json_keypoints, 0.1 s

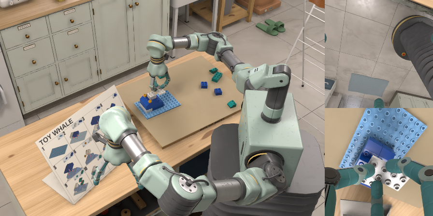R 461 -441 1015, -1 0 -100, -62 79 1, 22, tips 0 -15 143, 20 8 145, -19 8 145. L 508 219 1199, 0 0 -100, 0 -100 0, 142, tips 0 82 147, 71 -41 147, -71 -41 147. Base. Camera 300 1015 2253, 7 -73 -68, -99 -10 1
{"right": {"points": [462.5, -441.0, 1134.9, 474.2, -457.0, 1014.7, 448.3, -424.1, 1015.1], "thumb": [0.0, -14.7, 143.2], "index": [19.8, 7.8, 144.8], "middle": [-19.3, 7.6, 145.2]}, "left": {"points": [508.2, 219.4, 1318.8, 508.0, 138.4, 1198.7, 507.9, 300.5, 1198.9], "thumb": [0.0, 82.0, 146.6], "index": [71.1, -41.1, 146.5], "middle": [-71.1, -41.0, 146.5]}, "base": [0.0, 0.0, 0.000]}

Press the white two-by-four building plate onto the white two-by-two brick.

{"right": {"points": [495.7, -432.7, 1128.1, 503.5, -443.8, 1008.1, 487.1, -422.4, 1008.1], "thumb": [0.0, -14.2, 143.1], "index": [8.9, 5.6, 140.1], "middle": [-8.2, 5.2, 140.3]}, "left": {"points": [508.3, 219.5, 1318.7, 508.0, 138.6, 1198.7, 508.0, 300.7, 1198.8]}}
